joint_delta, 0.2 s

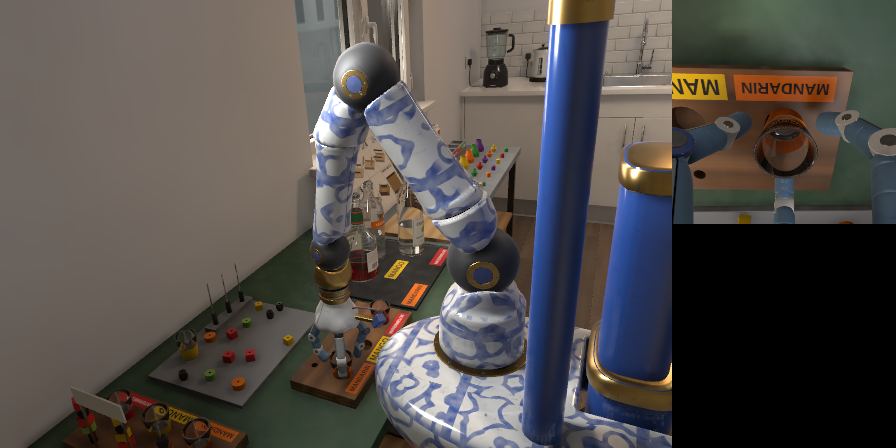R joints -14 24 -11 144 22 13 -79, 334 20 58, 1 0 -100, 47 88 1, 61, tips 0 -39 147, 33 19 147, -33 20 146. Torso joints 535. Base. Camera -103 709 707, 48 -79 -39, -87 -48 -9

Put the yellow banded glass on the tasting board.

R497496496500498504502501t500500500i500500500m500500500 B500500500
